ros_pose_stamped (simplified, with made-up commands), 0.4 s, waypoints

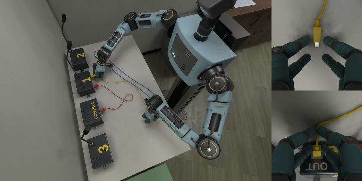R 585 -266 29, 43 1 -90, 0 100 1, 0, tips 18 -7 131, 19 8 131, -19 13 130, -19 -13 130. L 337 183 31, 0 9 -100, -100 -4 0, 21, tips 19 18 131, 19 -19 131, -19 -19 131, -19 18 131. Base. Camera 548 380 903, -20 -43 -88, -93 36 3
right_pose: {position: {x: 0.5848, y: -0.2664, z: 0.0292}, orientation: {x: -0.001, y: 0.975, z: 0.006, w: 0.222}}
right_gripper: {position: 0.0000}
right_thumb: {thumb_x: 0.0182, thumb_y: -0.0067, thumb_z: 0.1314}
right_index: {index_x: 0.0186, index_y: 0.0083, index_z: 0.1312}
right_middle: {middle_x: -0.0186, middle_y: 0.0127, middle_z: 0.1304}
right_ring: {ring_x: -0.0186, ring_y: -0.0127, ring_z: 0.1297}
left_pose: {position: {x: 0.3372, y: 0.1833, z: 0.0307}, orientation: {x: -0.722, y: 0.691, z: 0.033, w: 0.031}}
left_gripper: {position: 0.0214}
left_thumb: {thumb_x: 0.0189, thumb_y: 0.0185, thumb_z: 0.1310}
left_index: {index_x: 0.0186, index_y: -0.0191, index_z: 0.1309}
left_middle: {middle_x: -0.0186, middle_y: -0.0188, middle_z: 0.1311}
left_ring: {ring_x: -0.0186, ring_y: 0.0183, ring_z: 0.1313}
base: {forward: 0.0000, left: 0.0000, turn_left: 0.000}

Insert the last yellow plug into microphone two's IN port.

right_pose: {position: {x: 0.5855, y: -0.2662, z: 0.0302}, orientation: {x: -0.001, y: 0.975, z: 0.006, w: 0.223}}
right_gripper: {position: 0.0002}
right_thumb: {thumb_x: 0.0191, thumb_y: 0.0366, thumb_z: 0.0907}
right_index: {index_x: 0.0186, index_y: -0.0417, index_z: 0.0666}
right_middle: {middle_x: -0.0186, middle_y: -0.0382, middle_z: 0.0726}
right_ring: {ring_x: -0.0186, ring_y: 0.0366, ring_z: 0.0742}
left_pose: {position: {x: 0.3366, y: 0.1857, z: 0.0183}, orientation: {x: -0.722, y: 0.691, z: 0.032, w: 0.032}}
left_gripper: {position: 0.0066}
left_thumb: {thumb_x: 0.0190, thumb_y: 0.0103, thumb_z: 0.1310}
left_index: {index_x: 0.0186, index_y: -0.0114, index_z: 0.1310}
left_middle: {middle_x: -0.0186, middle_y: -0.0111, middle_z: 0.1311}
left_ring: {ring_x: -0.0186, ring_y: 0.0090, ring_z: 0.1313}
base: {forward: -0.0002, left: 0.0000, turn_left: 0.000}
